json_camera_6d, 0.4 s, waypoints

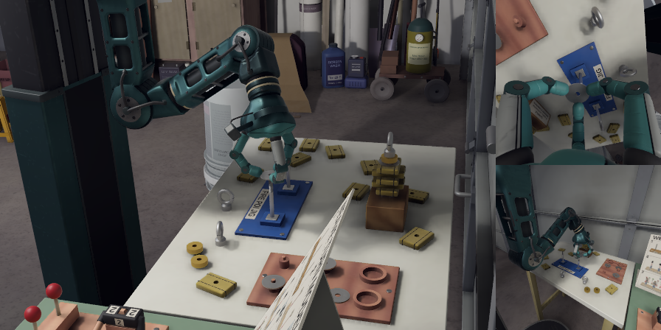R 41 23 1249, 5 91 41, -31 -38 87, 30, tips 0 -25 136, 19 11 136, -20 11 136. Base. Camera 647, -5 -91 -42
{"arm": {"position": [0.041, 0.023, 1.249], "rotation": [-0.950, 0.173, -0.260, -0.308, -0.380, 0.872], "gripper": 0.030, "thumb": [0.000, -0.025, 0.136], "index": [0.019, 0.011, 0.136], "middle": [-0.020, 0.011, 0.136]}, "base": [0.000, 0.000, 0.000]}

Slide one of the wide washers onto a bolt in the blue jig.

{"arm": {"position": [0.041, 0.026, 1.260], "rotation": [-0.948, 0.181, -0.261, -0.313, -0.383, 0.869], "gripper": 0.028, "thumb": [0.000, -0.024, 0.135], "index": [0.019, 0.010, 0.136], "middle": [-0.019, 0.009, 0.135]}, "base": [0.000, 0.000, 0.000]}
